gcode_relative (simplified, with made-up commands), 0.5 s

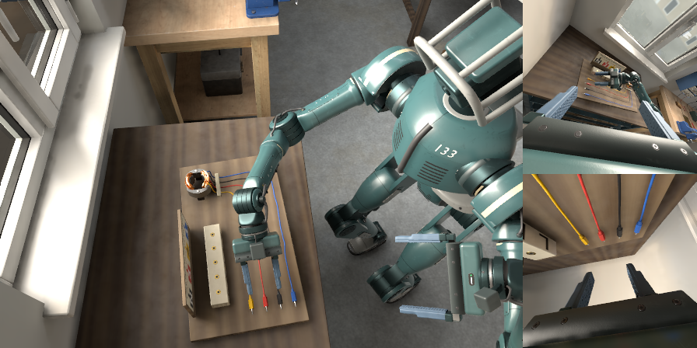R 604 77 107, 24 78 -58, -95 30 0, 58. L 402 249 361, 64 -59 -48, -42 -80 43, 110. Base. Camera 702 343 1062, -21 -49 -85, -88 47 -5

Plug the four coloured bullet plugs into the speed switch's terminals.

T1 G91 G1 X3.0 Y6.6 Z-25.6 A-0.1 B-0.2 C-0.3 S58.4
